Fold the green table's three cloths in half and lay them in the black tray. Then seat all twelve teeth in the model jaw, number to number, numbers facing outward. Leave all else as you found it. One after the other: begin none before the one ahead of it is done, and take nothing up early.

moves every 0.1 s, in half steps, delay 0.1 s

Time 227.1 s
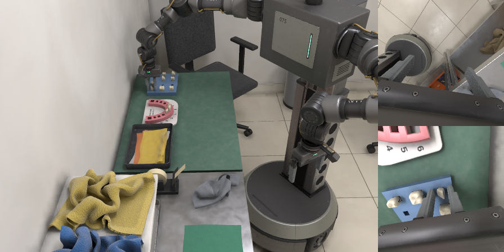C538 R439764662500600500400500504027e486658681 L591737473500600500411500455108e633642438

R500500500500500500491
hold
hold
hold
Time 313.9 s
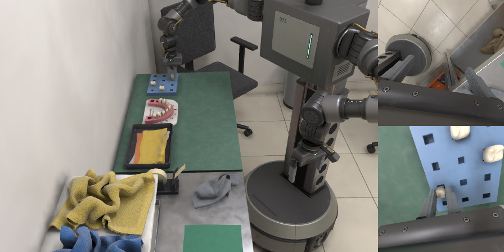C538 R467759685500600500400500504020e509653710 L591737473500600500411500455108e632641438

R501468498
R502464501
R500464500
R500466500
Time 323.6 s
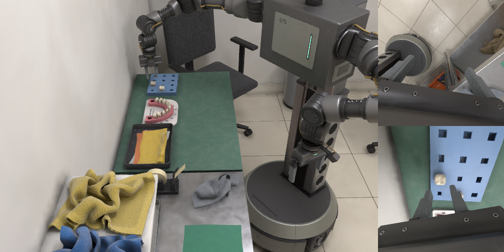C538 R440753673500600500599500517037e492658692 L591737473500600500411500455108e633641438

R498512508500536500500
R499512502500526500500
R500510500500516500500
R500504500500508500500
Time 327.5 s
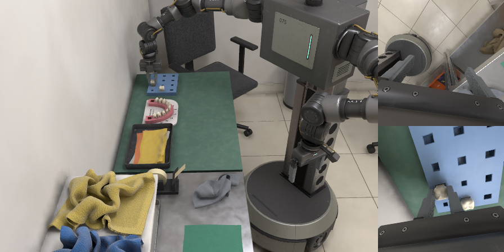C538 R440760675500600501600500496026e491660690 L591737473500600500411500455108e633641438

R500470500
R500466500
R501462498
R501464498
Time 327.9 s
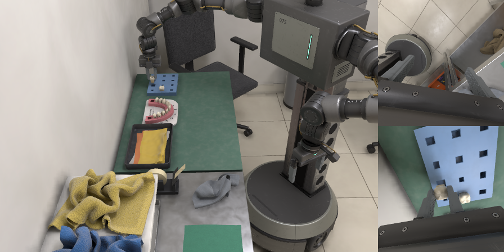C538 R440753675500600501600500496026e492657692 L591737473500600500411500455108e633641438

R500468500
R499482502
R500492500
hold
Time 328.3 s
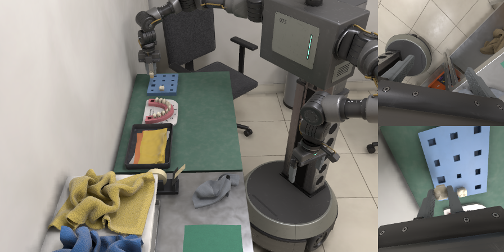C538 R440748675500600501600500496026e493656693 L591737473500600500411500455108e633642438

R500500500
R500500500500496500500
R501500494500484500500
R501500485500470500500
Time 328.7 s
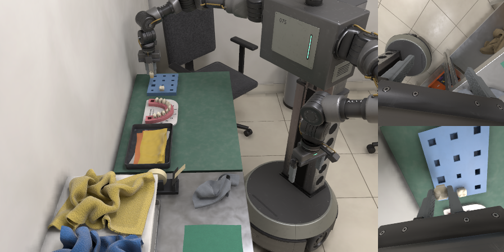C538 R440748674500600501600500498026e493656693 L591737473500600500411500455108e633641438

R499500471500462500500
R500500458500462500500
R501500443500462500500
R501500434500462500500
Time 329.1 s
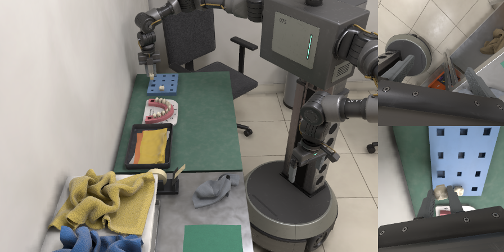C538 R440748667500600501597500524026e491656690 L591737473500600500411500455108e633641438

R500500427500462500500e477494465
R501500419498462499500
R500498411498462499500
R500500407500462500500
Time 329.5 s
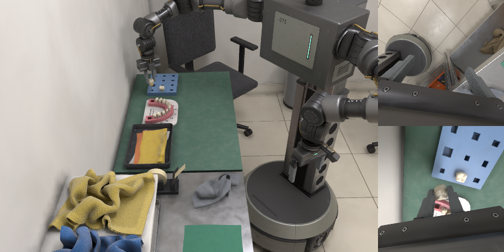C538 R440748651500600500586500551026e486656681 L591737473500600500411500455108e632641438

R501500405500462500500
R503500402500462500500
R501500405500464500500
R501500405500462500500
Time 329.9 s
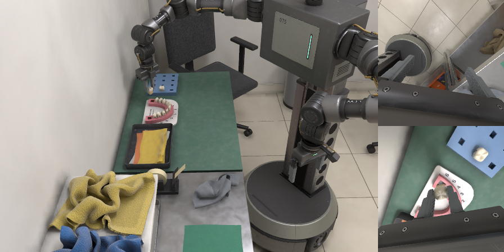C538 R441748631500600500569500573026e480656668 L591737473500600500411500455108e632641438

R499500409500462500500
R501500414500462500500
R501500423500462500500e484492432
R501498429500462500500
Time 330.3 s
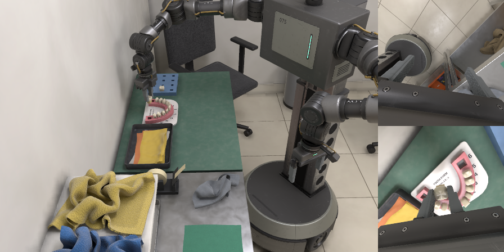C538 R441748612500600501546499589026e476656653 L591737473500600500411500455108e632641438

R498500439500462500500
R501506452500464500500
R500512467500464500500
R500520478498462499500
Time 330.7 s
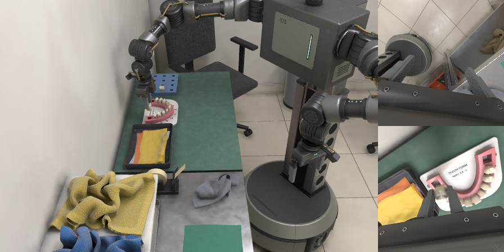C538 R441749600500600501520499598026e475656643 L591737473500600500411500455108e633641438

R499524488498462499500
R502526496499464502500
R502520501499476502500
R501514503500490500500
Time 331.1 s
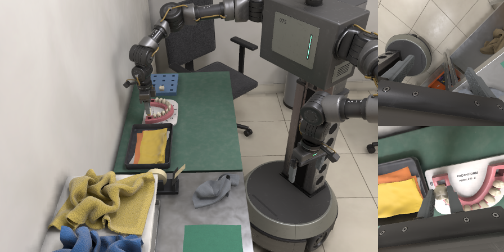C538 R441754598500600500493500600026e475658640 L591737473500600500411500455108e633641438

R499506502
hold
hold
R500500500
hold
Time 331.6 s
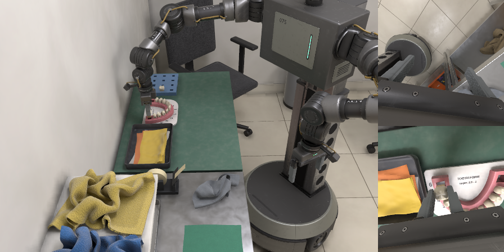C538 R441756598500600500491500600026e475659640 L591737473500600500411500455108e633641438

R500502500
R499504502500498500500
R499506502
R500508500
hold
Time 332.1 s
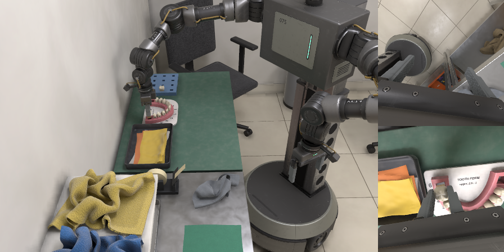C538 R441757598500600500490500600026e475659640 L591737473500600500411500455108e633641438

hold
hold
R502502501
R500506500
R500510500
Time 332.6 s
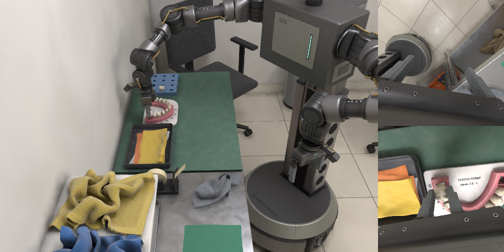C538 R441758598500600500490500600026e475660639 L591737473500600500411500455108e633641438

R500510500
R500508500
R500508500
R500508500
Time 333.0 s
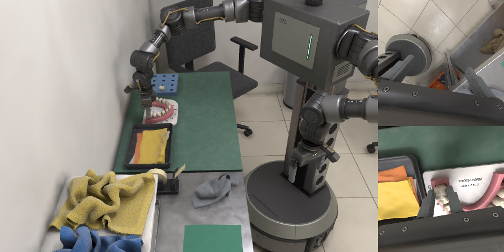C538 R441760598500600500490500600026e476661639 L591737473500600500411500455108e633641438

R500510500
R500510500
R502510501
R502508501
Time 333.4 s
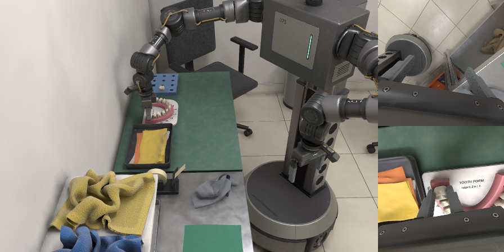C538 R441762598500600500490500600026e476663638 L591737473500600500411500455108e633641438

R500508500
R500510500
R500514500
R500502500
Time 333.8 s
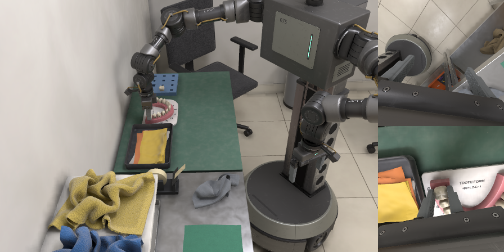C538 R441762598500600500490500600026e476663638 L591737473500600500411500455108e632641438

hold
hold
hold
hold
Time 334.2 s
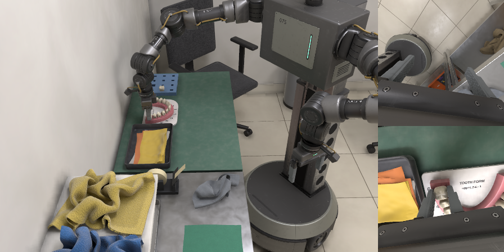C538 R441762598500600500490500600026e476663638 L591737473500600500411500455108e633642438

hold
R500502500500500500510
R500500500
R500494500
R500486500
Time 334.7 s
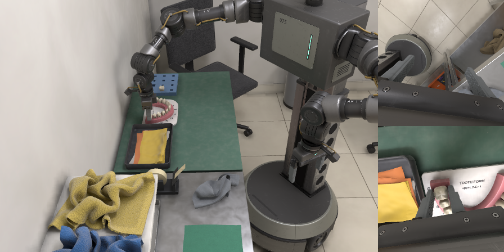C538 R441762598500600500490500600036e476663639 L591737473500600500411500455108e633642438

R500476500
R502468501
R500460500
R500458500
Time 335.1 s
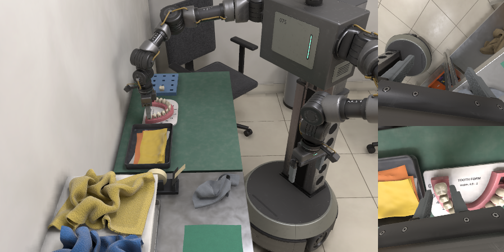C538 R441756598500600500490500600036e475659640 L591737473500600500411500455108e633641438

R500472500
hold
hold
hold
R503500508500486500500
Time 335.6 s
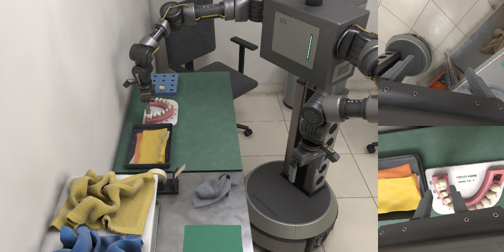C538 R441752598500600500490500600036e475657641 L591737473500600500411500455108e633641438

R505500518500470500500
R506500534500462500500
R508500548500462500500
R510498562500462500500
